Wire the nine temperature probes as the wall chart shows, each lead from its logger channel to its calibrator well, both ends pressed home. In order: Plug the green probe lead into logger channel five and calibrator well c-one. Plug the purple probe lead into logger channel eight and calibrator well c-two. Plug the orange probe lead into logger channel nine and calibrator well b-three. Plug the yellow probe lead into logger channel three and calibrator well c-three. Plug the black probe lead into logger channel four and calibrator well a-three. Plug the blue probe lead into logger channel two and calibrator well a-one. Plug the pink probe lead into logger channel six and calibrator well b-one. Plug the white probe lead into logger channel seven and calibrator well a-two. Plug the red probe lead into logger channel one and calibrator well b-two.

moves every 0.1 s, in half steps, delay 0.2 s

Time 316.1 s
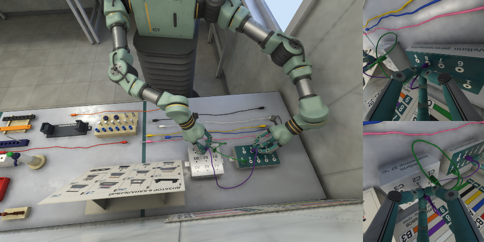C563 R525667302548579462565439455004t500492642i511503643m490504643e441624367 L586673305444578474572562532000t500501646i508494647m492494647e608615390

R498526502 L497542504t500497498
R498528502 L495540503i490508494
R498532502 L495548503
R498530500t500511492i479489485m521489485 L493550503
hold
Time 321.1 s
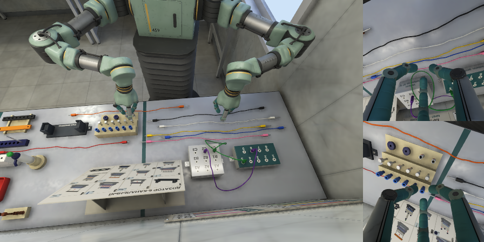C563 R436662343480597483598518488027t500478647i518510646m481511647e382597376 L545661343504600495596497529028t500522647i519488647m481489647e603599382

R361524539509480542500 L361526563518508440500
R362524535509480542500 L360528559518508440500
R362524533509480542500 L361530555518508442500e227502459
R365530531507480542500 L369536551514508452500
R367532530508482538500e443546559 L383542545510506465500
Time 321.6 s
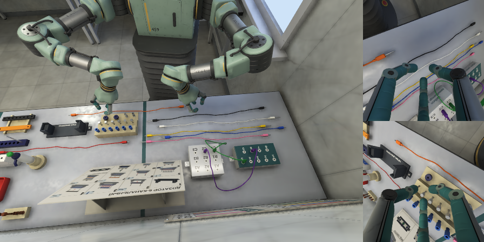C563 R404667352453587485587549505027t500478647i518510646m481511647e369597385 L517666358549587507585451519028t500522647i519488647m481489647e553588355

R376532525505486531500 L408544537505504481500
R385534519504490523500 L432546529503502492500
R404534514 L462542520
R423532509 L484536511
R448528505500498502500 L499522506
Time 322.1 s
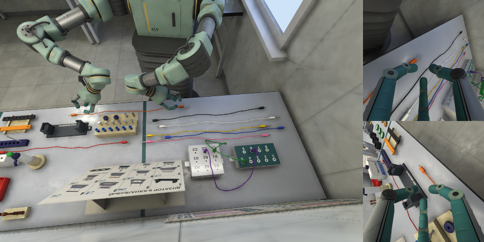C563 R373674357434572481570569518027t500478647i518510646m481511647e355606399 L492675367570570511569429512028t500522647i519488647m481489647e510595356

R467524502 L502510502
R486516502
R494508501 L502498500
hold
hold
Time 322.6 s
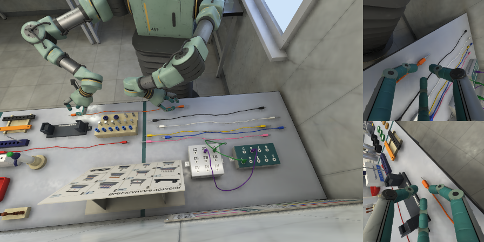C563 R361681358432571481568571520027t500478647i518510646m481511647e350611408 L490680368570571511570429511028t500522647i519488647m481489647e508600356

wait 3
R506496501 L504498501
R508496501 L506500501
hold
R506496501
L504498503
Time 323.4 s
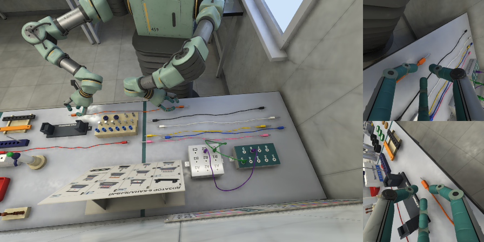C563 R361682358432571481568571520027t500478647i518510646m481511647e350612408 L490680368570571511570429511028t500522647i519488647m481489647e508600356

hold
hold
L511504504500502500500
R500496502 L519510507500504500500
R490504500 L531520511500508500500
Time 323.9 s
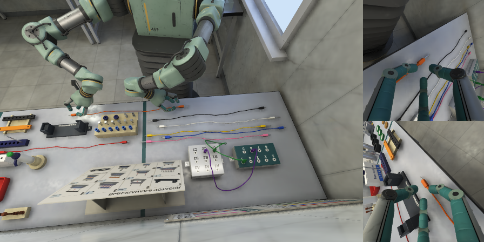C563 R362682358432571481568571520027t500478647i518510646m481511647e350612408 L491680368570571511570429511028t500522647i519488647m481489647e508600356

R478512496 L532524512500508500500e525530494
R468522495500498500500 L532528512500508500500
R467526492 L529526509
R472528495 L521524506
R480524497 L515520505
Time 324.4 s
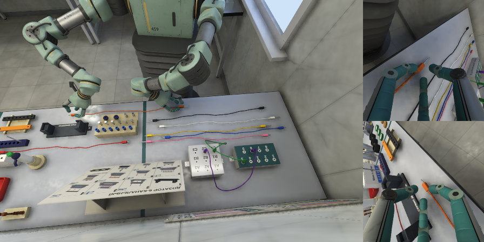C563 R357685357432571481568571520027t500478647i518510646m481511647e349613409 L497686370570571507570429507028t500522647i519488647m481489647e513604355

R490516498 L510514504
R496510501t500503500i498499501m502499500 L508510501t500497500i497502500m503501500
R500506502t500506497i494497497m507497497 L508508501t500494498i494503498m508503497
R500506502t500513495i485493493m515493493 Lt500488495i486507493m516507492
Rt500518491i478489487m522489487 Lt500482491i478511488m522511487
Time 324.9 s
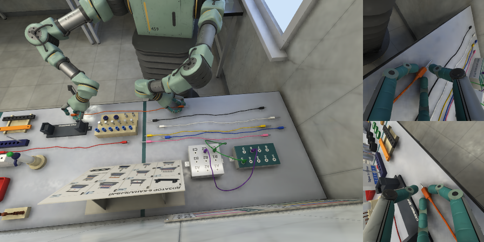C563 R353689356432571480568571520025t500479647i518509646m482509646e349615411 L499689370570571507570429507026t500521647i519491646m482491646e515608355

Rt500518490i477488485m523488485 L502500500t500481490i477512485m523512484
R504496503t500513493i478490485m523490485 Lt500487493
R503494505i477491485 L502496502t500492495i478508485m522509485
R507486507t500509496 L500488502
R510474512 L496474499t500493496
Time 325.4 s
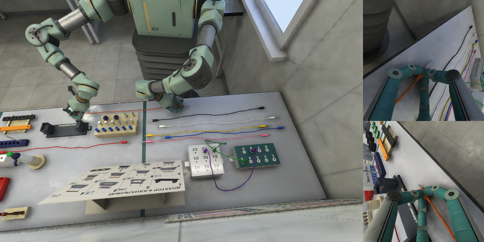C563 R353690356432571480568571520003t500494640i512502643m489502643e349616411 L500690370570571507570429507003t500506640i512497643m490497642e515609355

R520454516m523492485 L493452495i477507485
R529438517i476492484 L492432486500500502500m523508485
R552420515501500494500e499480494 L495410473498498512500e530428493
R574412509502502486500m523492484e506454475 L502396456494496523500e569418490
R600410495504502474500e520440457 L511386435489492541500e617420490
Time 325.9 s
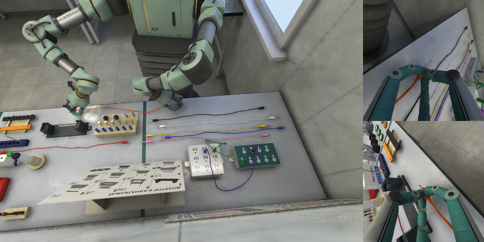C563 R357682358433571480568570520003t500494641i512503643m490503643e348613412 L498682369570571507571430507003t500506640i512497643m490498643e514602355

R621412482505504468500i475493483 L523382417487490553500
R635424473506504463500t500507496m524493484 L532386400484488560500m523507484
R640436465507504461500 L537396391483488562500i476506485
R641448461509504461500 L540404383483488564500m524507484
R639456457509504461500 L543414380483488564500t500494497
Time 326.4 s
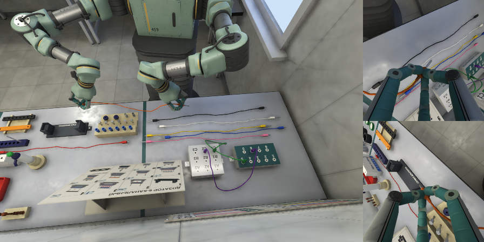C563 R381665356449585484582553521003t500495641i512503643m490503643e352600403 L500658351540591503590460518003t500506640i512497643m490497643e540585353

R642462455507504461500 L548422374483488564500e626548534
R642466454507504461500i474493483 L550432373483488562500e602564532
R644472452507504461500m525493484 L551446367483486562500i476506484e576568527
R642474452507504461500t500506496 L552462365481486562500e559574524
R642480454507504461500i474493482m525494483 L549496366481488564500m525507483
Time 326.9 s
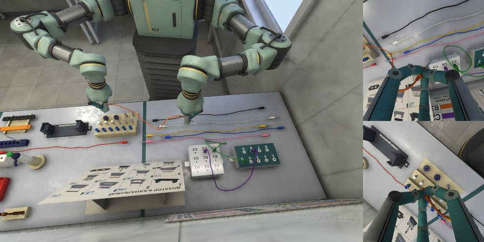C563 R410657347474596490594528520003t500495641i512503643m490503643e365593388 L508641326497600494596505528003t500506641i512497643m490497643e572590361

R640478453505504462500t500506497 L546528374481488562500i475506484
R633484456503502468500e575528452 L537570401485490554500
R623486460502502474500t500505497i473493482 L526596429487492542500t500495497
R603490469 L513602462492494525500
R583490476499500492500 L503592484494498511500
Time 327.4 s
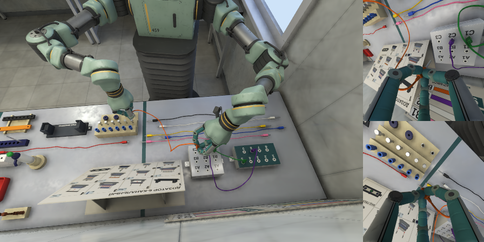C563 R446653334504600496598497518002t500495641i512503643m490503643e382596375 L518644294450584479577554533003t500506641i512497643m490497643e582609366

R560494484i473493481m526493482 L496568497i475506483
R539494488t500504498 L496546501t500496498m526507482
R519496495 L495524503
Ri472493481 L495508503500498500500t500490494i477510485m523510484
hold
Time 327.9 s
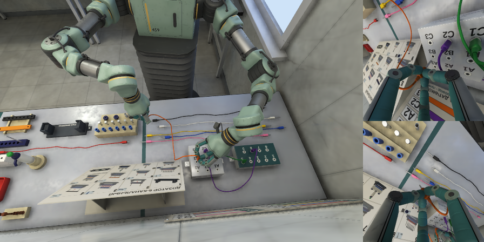C563 R462651329509600496598492518003t500495641i511503643m490503643e396597369 L520661290444579475572561532003t500506641i512497643m490497643e583623369

Rt500504498
Lt500490494
Rt500503498i472494480 Li476509484
hold
Rm527494481 L497496504
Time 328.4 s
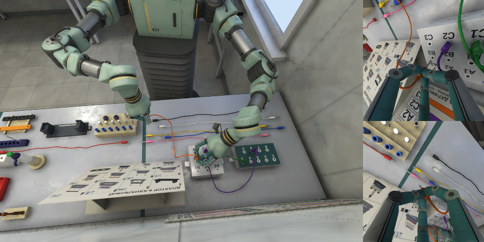C563 R463651329509600496598492518003t500494641i511503643m490503643e397597368 L519662290444579475572561533002t500505641i512498643m490498643e582623369

R493498503t500503499i471493480 L495496505t500490494m524510484
hold
hold
Ri471494479
hold
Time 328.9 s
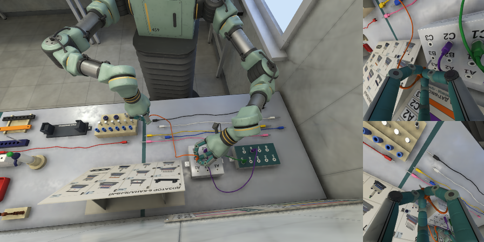C563 R462651329509600496598492518003t500494641i511503643m490503643e397597368 L519662290444579475572561533002t500505641i512497643m490498643e583623369

Rt500502499
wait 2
L501500506
Rm528494480 L502504511
L503508509
Rt500501499 L499508504
Rm528494481 L496506499
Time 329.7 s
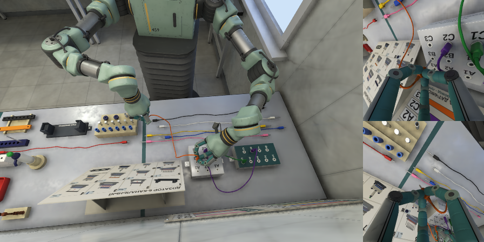C563 R462651329509600496598492518003t500494641i511503643m490503643e397597368 L519662291444579475572561533002t500505641i512497643m490498644e583624369

Rt500501500 L492508497
L494508497
L498510502
hold
Ri470494479
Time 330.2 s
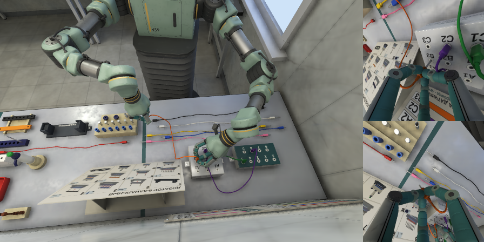C563 R462651329509600496598492518003t500494641i511503643m490503643e397597368 L519664291444579475572561533002t500505641i512497643m490497644e582625369

Rt500501500
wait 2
Ri470495479m528495481 L497506504
Rt501500500 L499514504
L499522504
Ri471495479 L500524502
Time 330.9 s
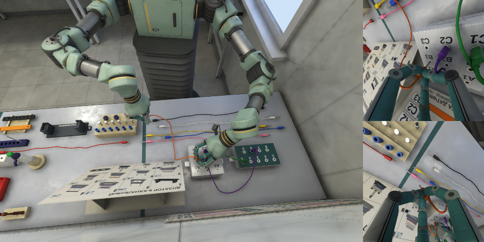C563 R462651329509600496598492518003t500494642i511504643m490503643e397597368 L519666291444579475572561533002t500505641i512497643m490497644e582626369

L498528502
L498528502
Ri470495479 L499534504
Rt500499501 L499538504
L497532504
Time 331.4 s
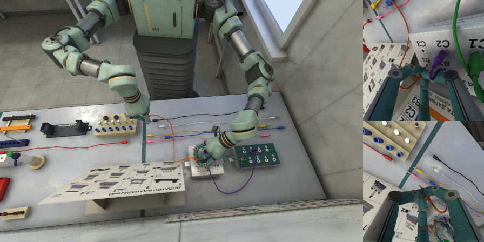C563 R462651329509600496598492518003t500494642i511504643m490503643e397597368 L520669291444579474572562533001t500504640i512496644m490497644e582628370

Rm528496481 Li476511484m524511483
hold
hold
Lt500493497
R496492501500502498500 L497508504t500496498i478509486m522509485
R491478505 L497500504500500500500t500505503i489503494m510503494
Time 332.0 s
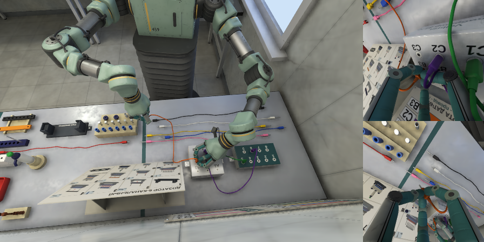C563 R462651329509600496598492518004t500493642i511504643m490503643e397597368 L520673291444579474572562533000t500502639i512496644m490497644e582630370

R474468510500508490500 L497496504t500516506i502496501m497495501
R452464520499514480500 L497496504t500520508i507493503m491492503
R423474533500524467500 L497490504t500520506i508491503m491490503
R399490543499530459500 L497480504t500517505i507492503m492493503
R380508550500536451500t500499501 L499464508t500516504i503497501m497497501
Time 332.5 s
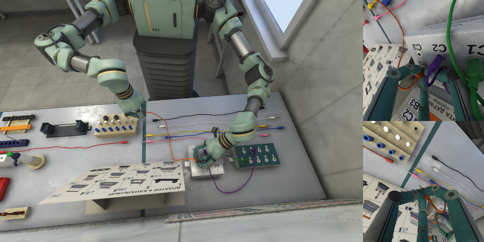C563 R457647331516599495598484512004t500493642i511504643m490503643e391596371 L520672291444578474571562533015t500513643i515493645m485493645e582629370

R371522555501540445500 L498446512500502498500t500513504i501500500m499500500
R373532555501540447500 L495428519500506488500
R382536551500536453500 L489420529501512470500t500502501i499501500m501501500
R399534543498526465500 L481420539505518450500t500498500
R417530534499514480500 L475430550507524438500t500496499
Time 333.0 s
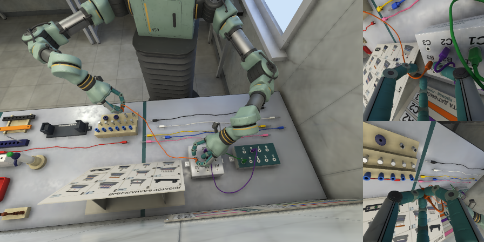C563 R432650341549586485585449486004t500493642i511504643m490503643e357609397 L519662293447581476575559531035t500531649i520488647m480489647e583625370

R439526526 L473442560506526432500t500494499
R458518519 L472456568506526430500t500494499
R476512512 L471470574506526428500t500494499
L470480580506526428500t500496499
L467490584506526428500
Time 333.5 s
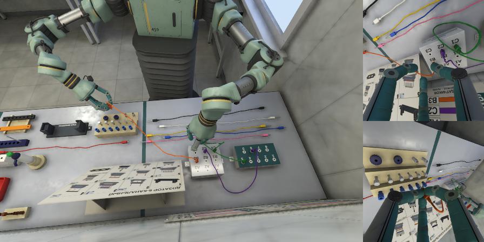C563 R416656348558579480576439479004t500493642i511504643m490503643e345615418 L514650305487598485597515517030t500525648i519489647m481489647e575606362

L467498584506526428500
L468508582508526428500
L470514582508526430500
L472520580508526432500
Rm528497481 L472522580505524438500
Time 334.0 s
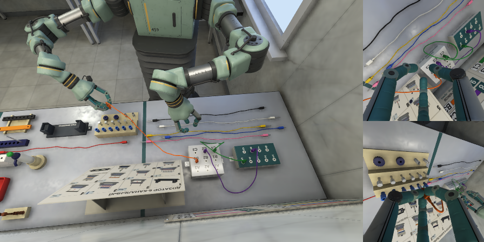C563 R415657348558579480576439479004t500493642i511504643m490503643e344615420 L508649323539591487592460496028t500522647i519489647m481489647e554588355

L475526577504518452500
L477526575503510472500
L483524564
L490520549
L495512532e484514499
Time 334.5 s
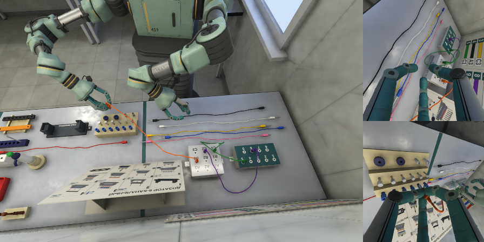C563 R415657348558579480576439479004t500493642i511504643m490503643e344615420 L503654338568571482569430483028t500522647i519489647m481489647e526580355

Le492512499
L499500506500500500500
hold
Rm528497482 L502498502
Ri470496479
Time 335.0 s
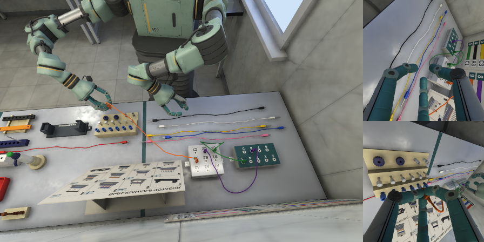C563 R415657348558579481576439479004t500493642i511504643m490503643e344615419 L501657345568571482568429482028t500522647i519489647m481489647e523580355

hold
hold
R506496503 L506498501
hold
R506496501
hold
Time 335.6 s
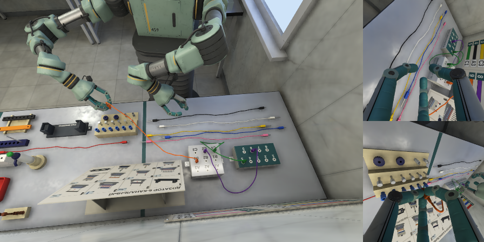C563 R415657348558579480576439479004t500493642i511504643m490503643e344615419 L501657345568571482568429482028t500522647i519489647m481489647e523580355

hold
hold
B500502502
B500511512
B500525527
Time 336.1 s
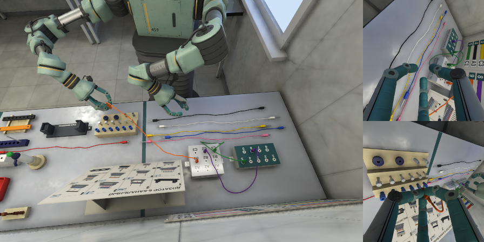C563 R416657348558579480576439479004t500493642i511504643m490503643e345615419 L502657345568571482568429482028t500522647i519489647m481489647e523580355

R512496502 B499539542
R520494501500500502500t501500500 L518502499 B499551555
Rt501500500 B498560564
Rt501500500 B498564568
Rt501499500 B497563568
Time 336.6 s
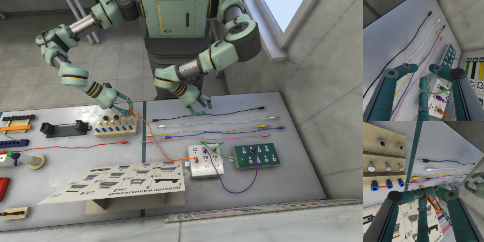C563 R442657341560579487578439487004t500493642i511504643m490503643e364615403 L528657347570570489570429490028t500522647i519489647m481489647e549581359

Rt501499500 B498558564
Rt501500500m527497482 B498550555
B499539542
B499525527
Rt501500501m528497482
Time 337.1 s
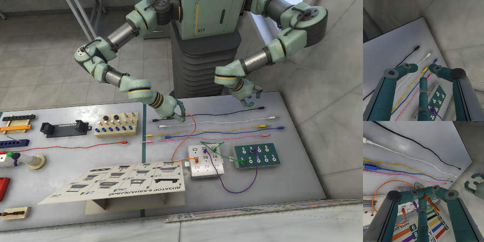C563 R506656335561579501579439506004t500492642i511504643m490503643e410615378 L587657361570571506571429507028t500522647i519489647m481489647e599580376

hold
R488500498t501500500
Rt501500500
Rt501500500
Rt501500500
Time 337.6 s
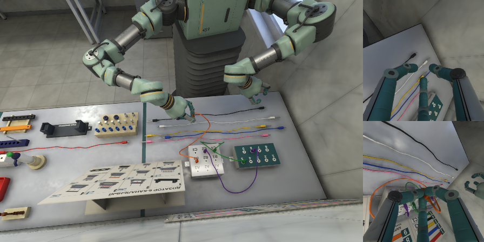C563 R511657335561579503579439508004t500492643i511504643m490504643e420615374 L592657364571570509570429509028t500522647i519489647m481489647e609580381

Rt501500500
Rt501500500
Rt501500500
Rt501500500
Rt501500500
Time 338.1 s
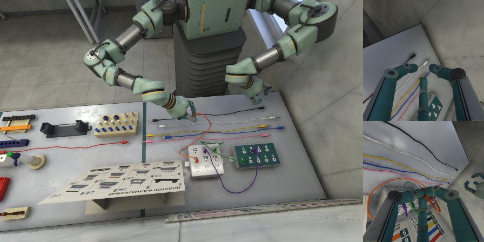C563 R513657335561579503579439509004t500492642i511504643m490504643e420615374 L594657364570571509570429509028t500522647i519489647m481489647e610581381

Rt501500500
R504494503t501500500 L504494503
R506482501t501500500 L502482498
R513468496t501500500 L501470494
R531456487t501500500 L501474494
